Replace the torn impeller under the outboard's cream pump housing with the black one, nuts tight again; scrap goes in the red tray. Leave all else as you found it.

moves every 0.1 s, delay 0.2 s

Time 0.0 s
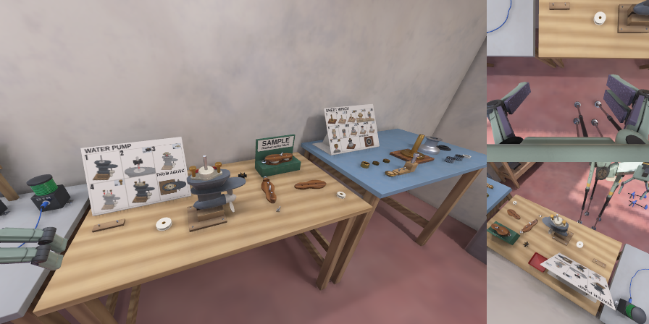C530 R411566290483592535594504534120e423564197 E486529

hold
B505501500
B518502500
B534505500
B545506500
B546506500
B536505500
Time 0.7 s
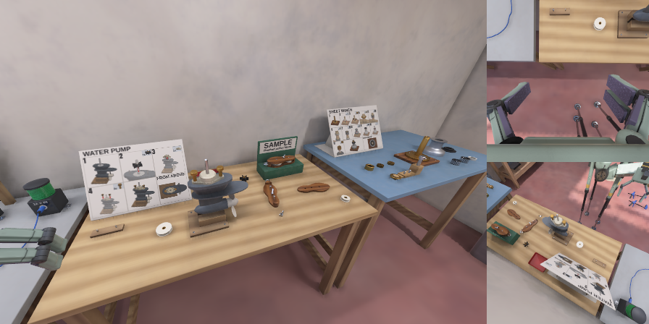C529 R411566290483592535594504534120e424564195 E486529

B519503500
hold
hold
hold
hold
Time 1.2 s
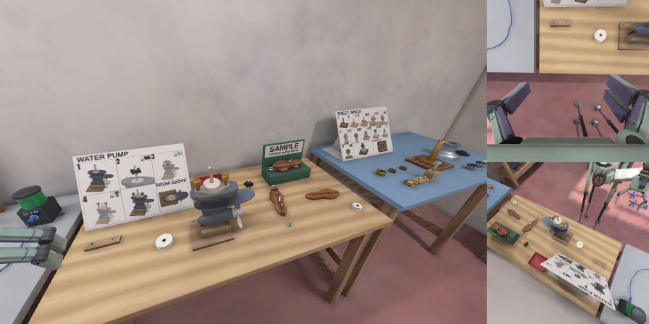C530 R411566290483592535594504534120e423564198 E486529

hold
hold
R503500505499501500460
R507499511498502500460
R514498522497503499460
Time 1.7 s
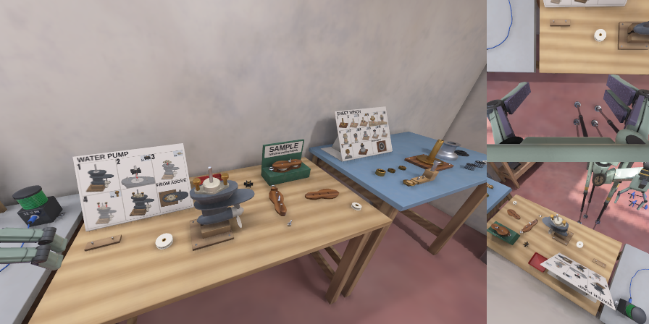C530 R411566291483592535594504534120e423564197 E486529

R520497531496504499460e491478528
R525497540495505499460e490473537
R528497544494506499460e490472545
R529496545494506498460e492473549
R529496545494507498460e495474551
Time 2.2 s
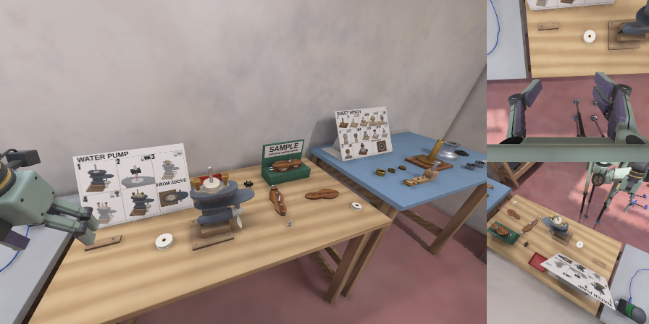C530 R420564306487595529596505527085e419555209 E486529

R529496545495507499465e497479554
R529496545495506499500e495491561
R530496547494506498500e498494565
R529497546494507498500e506489561
R530496546495507499500e512486557
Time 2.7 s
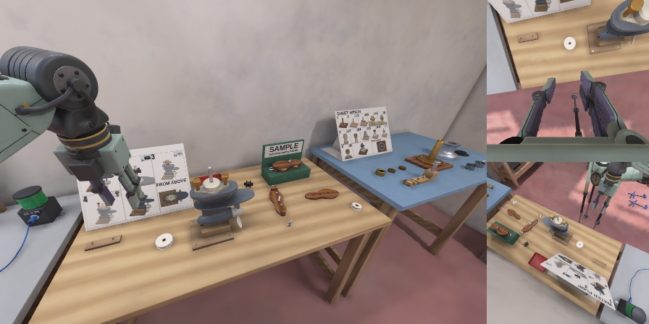C530 R434562327492598520599505516043e416544238 E486529

R530496546495507499500e516487555
R529496546495507499500e520489555
R528496545495506498500e523492553
R526496541495506498500e525495549
R524497538496506499500e526496545
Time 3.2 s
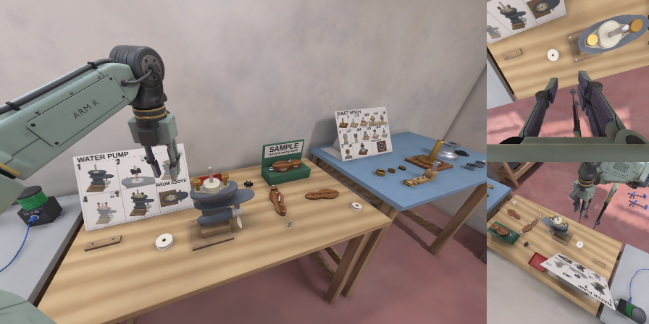C530 R451560354497600508600503502036e422537270 E486529

R520498532497505500500e523499535
R515498524498503500500e520499528
R509499516499502499500e513500518
R505499509
R502500505500501500500
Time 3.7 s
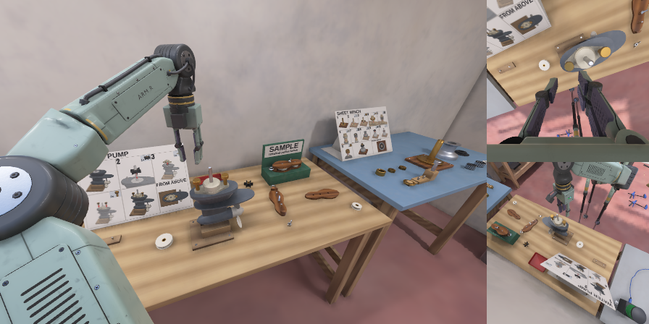C530 R462559371500600500600500494036e435535292 E486529

hold
R500500501
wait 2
R500505499500502500494
R500513498500504500500
R499524498500505500500
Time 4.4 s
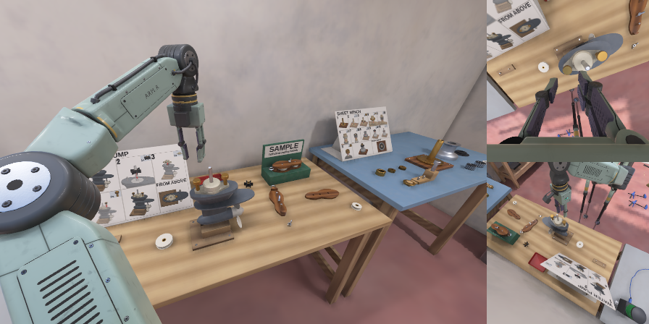C530 R463559373500600500600500493036e437536295 E486529

R498533499500506500500e486515495
R499535500e487515495
R500532500e489514496
R500524500e492511498
R500517500e494508498
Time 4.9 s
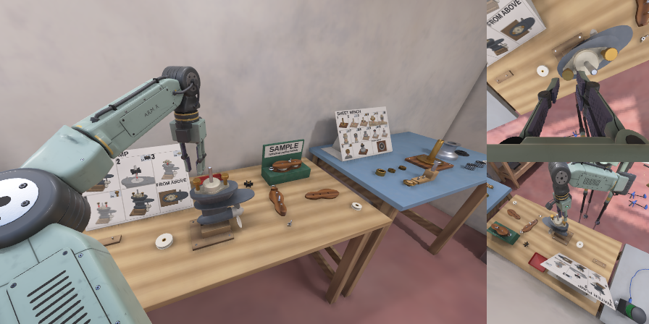C530 R462571372500600500599500485030e432542293 E486529

R500512500
R500509500
hold
hold
hold
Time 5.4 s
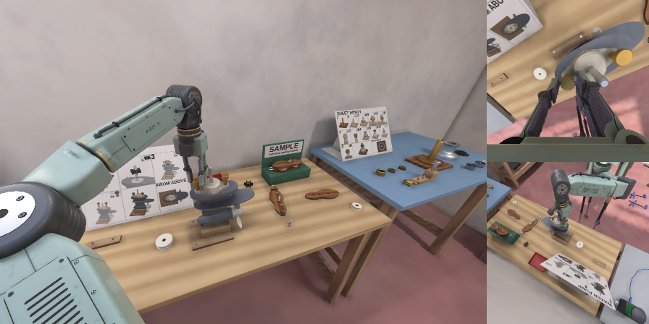C530 R462580372500600500599500485030e429546293 E486529

hold
R499500500500492500470
R499501500500482500500
R499501500500466500500e502491495
R500500500500453500500
R500500500500446500500e504486494
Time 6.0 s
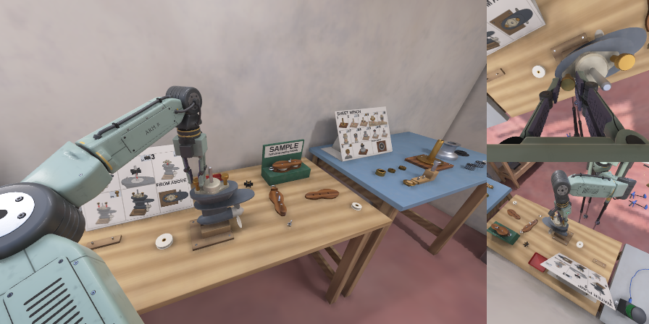C530 R462581372500600500600500493027e429546293 E486529

R500500500500445500500e501495498
R500500500500445500500
R500500500500445500500e500501500
R500500500500443500500
R500500500500445500500
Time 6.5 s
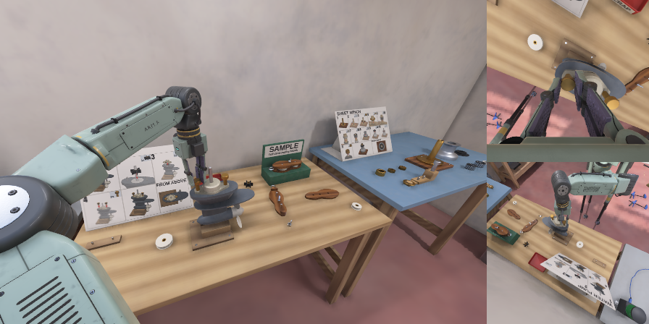C530 R462581372500600500563500578024e430542291 E486529

R500500500500445500500e500500502
R500500500500445500500
R500500500500444500500e500501501
R499500500500445500500
R499500500500444500500e501498501
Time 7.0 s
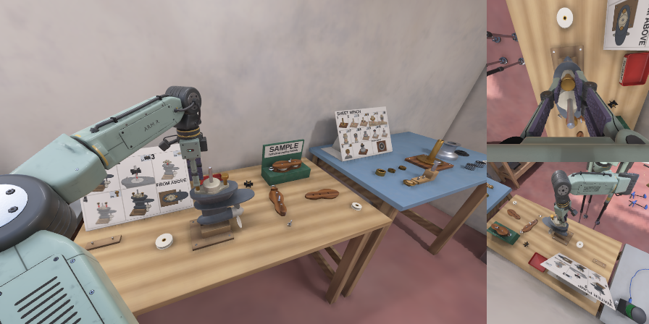C530 R462581372500600500466500594024e430541290 E486529

R499500500500444500500e499503502
R499500500500443500500
R499500500500444500500e500502502
R499500500500444500500
R499500500500445500500e500500501
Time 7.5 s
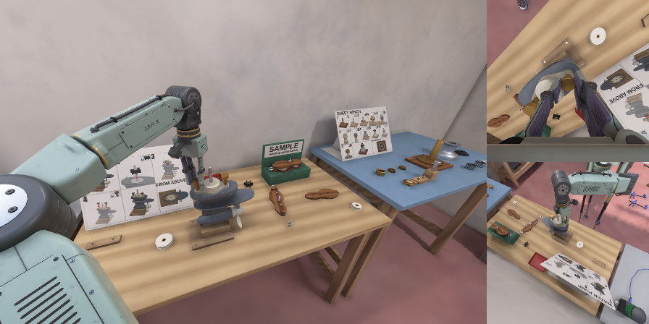C530 R462580372500600500403500523024e430541290 E486529

R499500500500445500500
R499500500500445500500e500499499
R499500500500444500500e499503501
R499500500500443500500
R499500500500444500500e499502501
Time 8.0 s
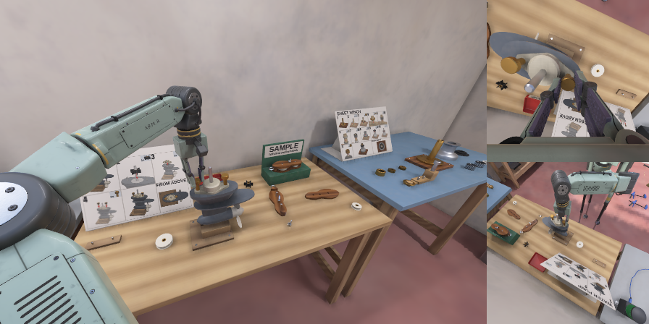C530 R462581372500600500428500430024e430541290 E486529

R499500500500443500500
R499500500500444500500e500501500
R499500500500444500500
R499500500500444500500
R499500500500447500500
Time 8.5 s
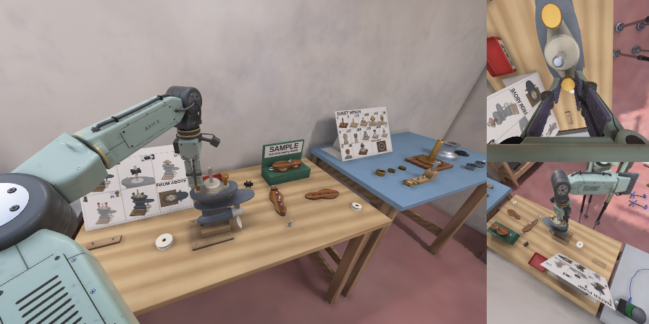C530 R462581372500600500522500402024e430541291 E486529

R500500500500467500500
R500500500500488500500
hold
hold
R499500500500508500514
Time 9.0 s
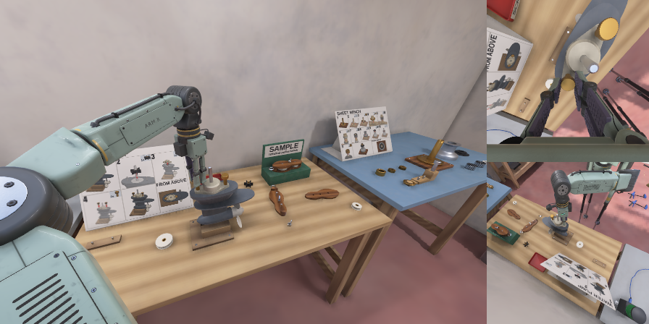C530 R462580372500600500579500439024e431538290 E486529

R500500500500519500506
R500499500500535500500
R500500500500549500500e495513505
R500500500500556500500
R500500500500558500500e496513505
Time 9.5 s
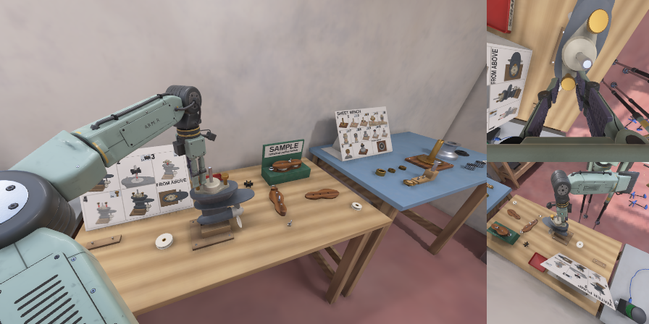C530 R462580372500600500561500421030e431541291 E486529

R500501500500558500500
R501500500500557500500e498512506
R501500500500557500500
R500500500500557500500e499511506
R500501500500557500500e500502501
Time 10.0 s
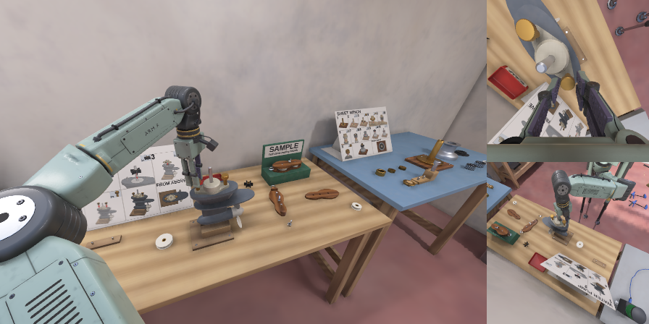C530 R462580372500600500472500404030e428548293 E486529

R500500500500557500500e501497499
R500499500500558500500
R500500500500558500500e500500501
R500501500500557500500e500495498
R500500499500558501500
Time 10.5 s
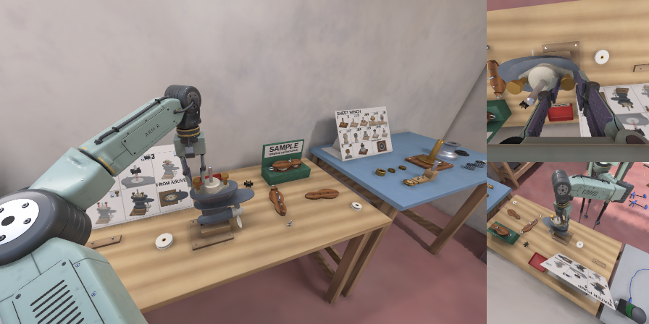C530 R462580372501600500401501486030e428551295 E486529

R500500500500558500500e500501500
R500501501500558500500e501497499
R500499500500558500500
R500499500500557500500e500500500
R500501500500557500500e500496498
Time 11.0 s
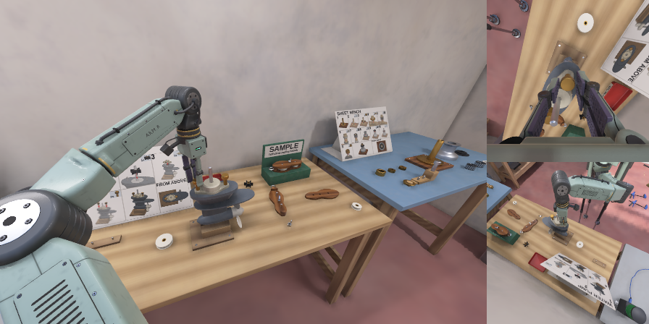C530 R462581372500600500430500572030e428550294 E486529

R500500500500557500500
R500500500500558500500e500501500
R500500500500557500500e500497497
R500500499500557500500e499501498
R500500500500553500500e500502501
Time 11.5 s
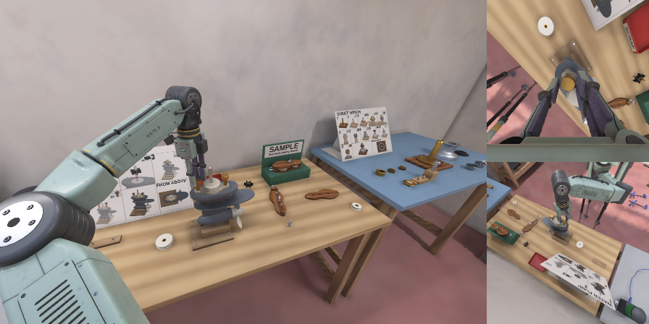C530 R462581372500600500537500593030e428551295 E486529

R500500501500535500500
R500500500500514500500
hold
R500500500
R500500500500498500470
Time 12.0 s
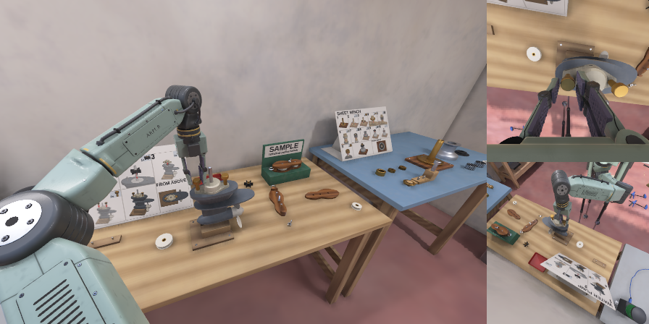C530 R462580372500600500589500545030e428551295 E486529

R500500500500491500500e500496498
R500500500500481500500
R500500500500465500500e501491495
R500500500500451500500
R500500501500445500500e502488494
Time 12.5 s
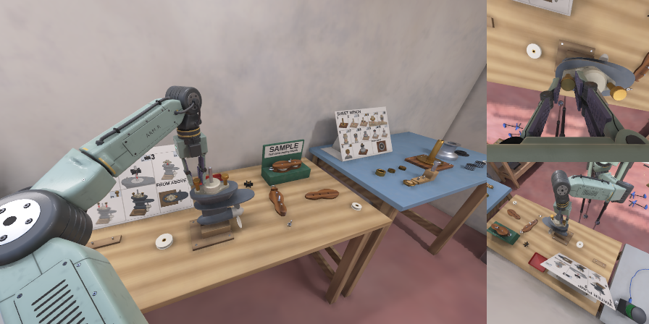C530 R462581372500600500583500556025e428550295 E486529

R500500501500442500500
R500500501500441500500e504485493
R500499501500442500500
R500499501500442500500
R500499501500442500500e502495499
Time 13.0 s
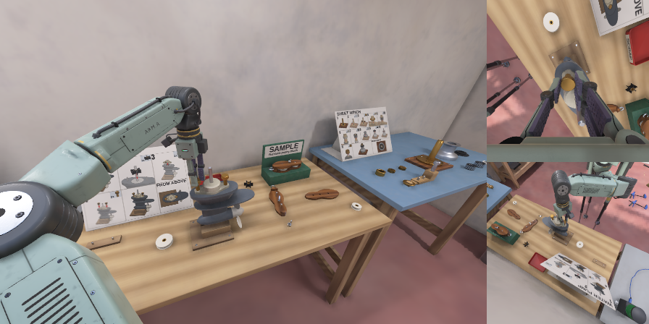C530 R462581372501600500501500600024e429544292 E486529

R500499501500443500500
R500499501500442500500e500502502
R500499501500443500500
R500499501500442500500e500502502
R499499501500442500500
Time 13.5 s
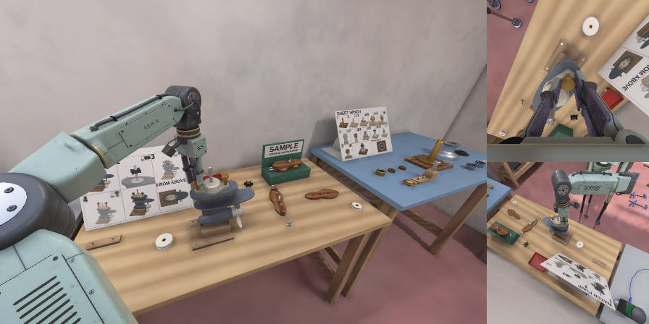C530 R462580372500600500414500551024e430541290 E486529

R499499501500441500500e500500501
R499499501500442500500
R499499500500443500500e501498500
R499499500500443500500e500502501
R499499500500443500500
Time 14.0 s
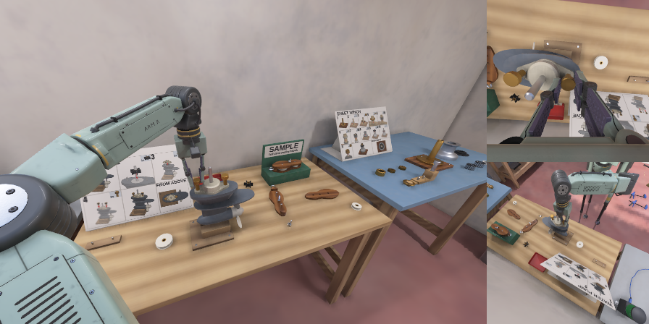C530 R462581372500600500413500450024e430541290 E486529

R500499500500443500500e500501501
R500499500500441500500
R500499500500441500500e499503502
R499499500500442500500
R499499500500443500500
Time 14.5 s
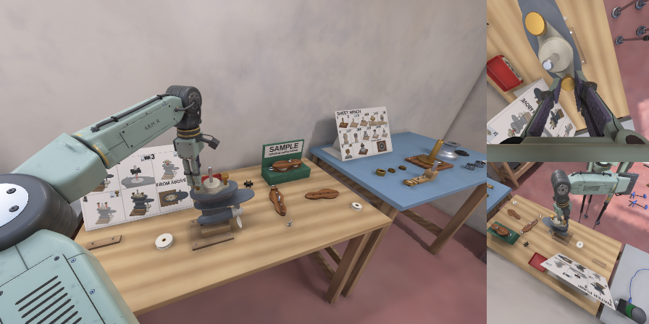C530 R462580372500600500498500400024e430541290 E486529

R500499500500446500500
R500499500500465500500
R500499500500487500500
hold
hold
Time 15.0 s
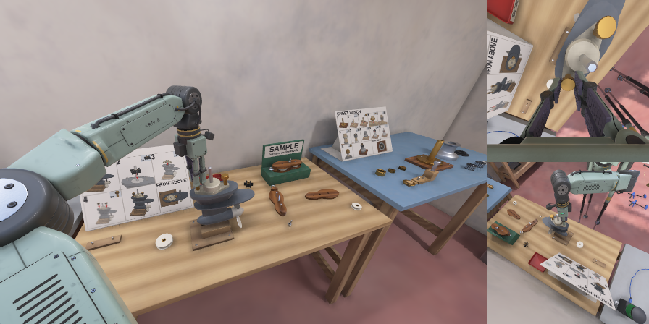C530 R462580372500600500578500438024e431539290 E486529

R500499500500508500515e500499499
R500499500500519500506
R500499500500536500500
R500501500500549500500e495514505
R500501500500556500500
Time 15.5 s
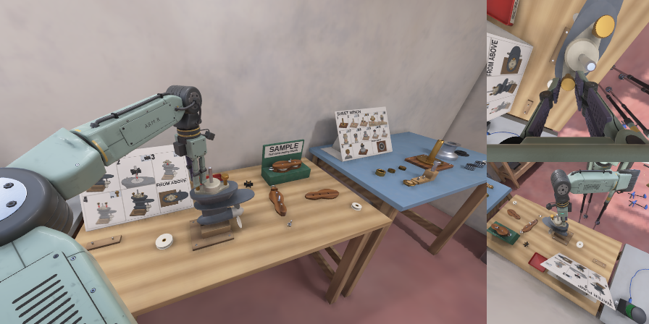C530 R462580372500600500572500431029e431539290 E486529

R500500500500558500500e497513506
R500500500500558500500
R500501500500558500500e498512507
R500501500500558500500
R500500500500557500500e499511506
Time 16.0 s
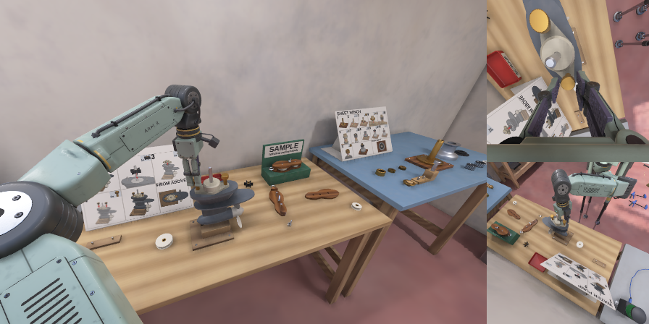C530 R462580372500600500494500400030e429546293 E486529

R500500500500557500500e499507503
R500500500500558501500e501498500
R500500500500558501500e501499501
R500500500500558500500e500502502
R500500501500558500500e500498499
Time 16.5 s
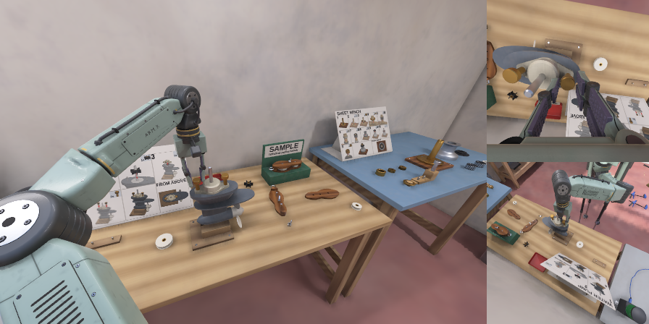C530 R462580372500600500406500465030e428550294 E486529

R500500500500558500500e500499500
R500500499500557500500e500502501
R500500500500558500500e500499499
R500500500500559500500e501499501
R500499500500559500500e500502501
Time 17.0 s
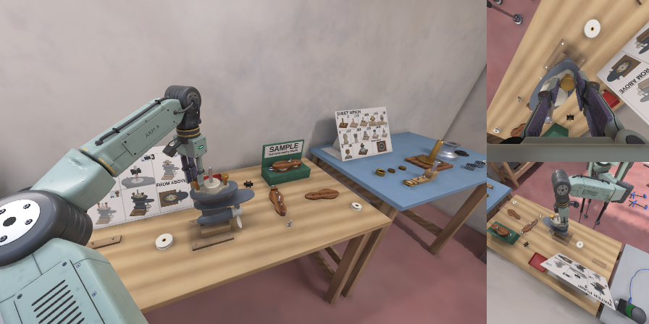C530 R462580372500600500422500563030e428551295 E486529

R500500500500558500500e500499499
R500500500500557500500e500500500
R500500500501558500500e500502502
R500501500501558500500e500498499
R500500500500558500500e500499499
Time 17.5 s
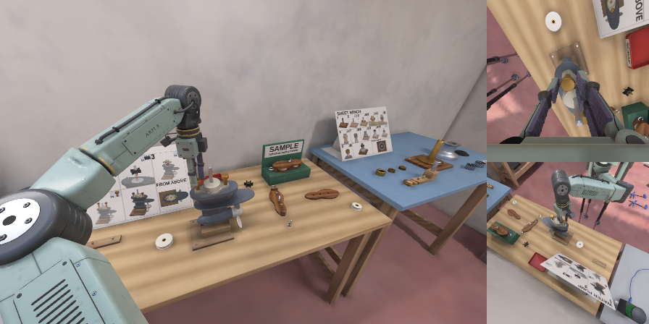C530 R462580372500600500515500599030e428550295 E486529

R500499500500554500500
R500500500500535500500
hold
hold
hold
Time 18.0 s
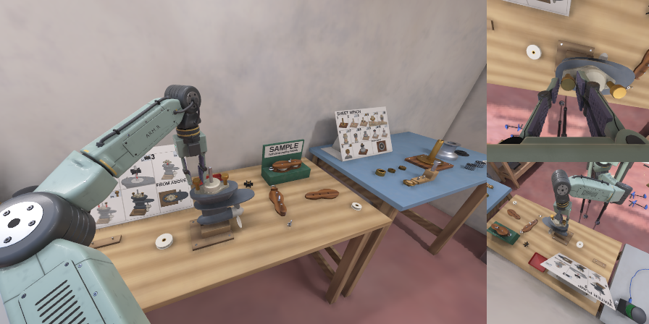C530 R462580372501600500588500547030e428552296 E486529

R501500501500492500470e501496498
R501501501500481500500
R501500500500465500500e501492496
R501500500500452500500
R501500500500444500500e502487494
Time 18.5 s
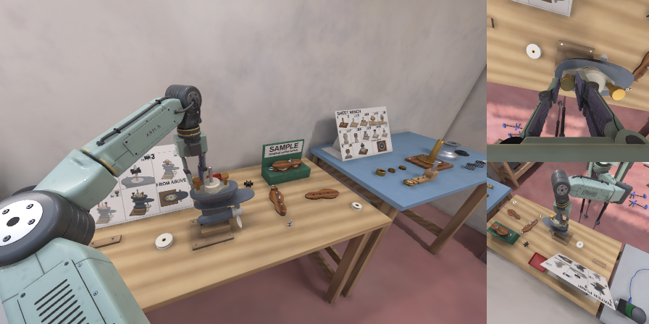C530 R462580373500600500582500557026e428551295 E486529

R501500500500442500500
R501500500500441500500e503486494
R501500500500442500500
R501500501500443500500e504485494
R501500501500443500500
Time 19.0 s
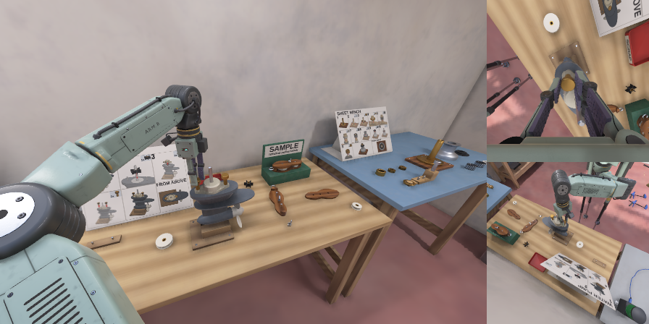C530 R462580372500600500500500600024e429545292 E486529

R501500501500442500500e502496499
R501500501500442500500
R501500501501442500500e500501502
R501500501501443500500
R501500502501442500500e500501501
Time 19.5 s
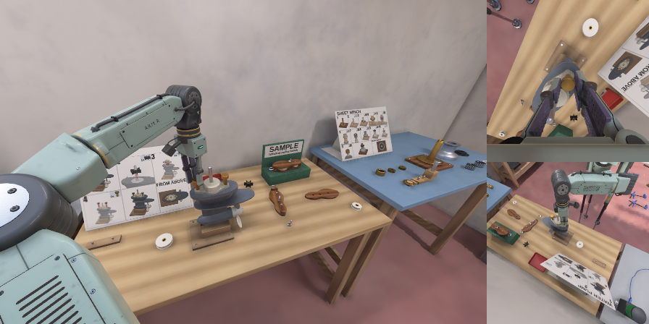C530 R462580372500600500414500551024e430541291 E486529

R500500502501442500500
R500500502500442500500e501498500
R500500501500443500500e499502501
R500500501501441500500
R500500501501443500500e500501500
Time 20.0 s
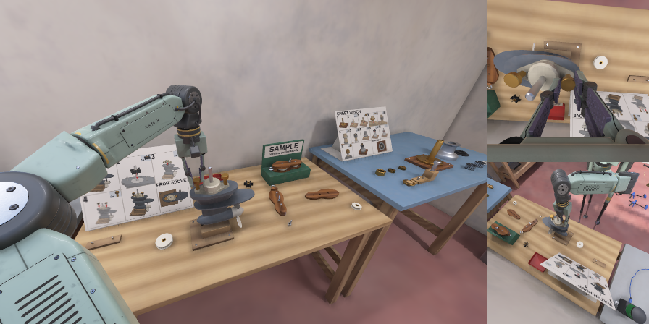C530 R462580372500600500413500452024e431541291 E486529

R500500501500443500500
R500500501500442500500e499504502
R500500500501443500500
R499500500500442500500
R499500500500442500500
